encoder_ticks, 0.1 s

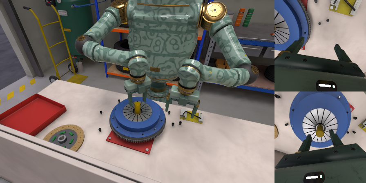R joints 75 16 -88 100 106 -110 74, 398 -18 161, 0 0 -100, -71 71 -1, 60. L joints 45 38 -52 115 106 -131 106, 397 181 152, 0 -4 -100, 1 100 -4, 102. Torso joints 401. Base. Camera 925 170 642, -75 -27 -60, -33 94 -1
2897,2232,1050,3187,3253,799,2890,60,2560,2482,1455,3352,3248,555,3257,102,401,0,0,2048

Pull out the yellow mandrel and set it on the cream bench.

2860,2231,1044,3166,3203,824,2862,60,2559,2482,1456,3352,3248,555,3257,102,401,0,0,2048
